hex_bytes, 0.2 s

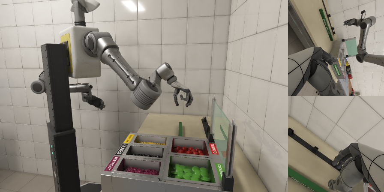R 230 278 1067, 0 100 -1, 98 0 -20, 40, tips 14 23 134, 26 79 135, 7 79 135, -11 43 71. L -333 275 1166, 3 -24 -97, -90 -43 8, 104, tips 9 10 133, 25 -112 135, 6 -113 135, -11 -113 131. Base. Camera 490, 0 21 98, 100 1 0

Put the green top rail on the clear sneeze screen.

8757DDA508008008009D9800800800800800800800800800800800800800800800800800800000800800800800800800800800800800800800800800800
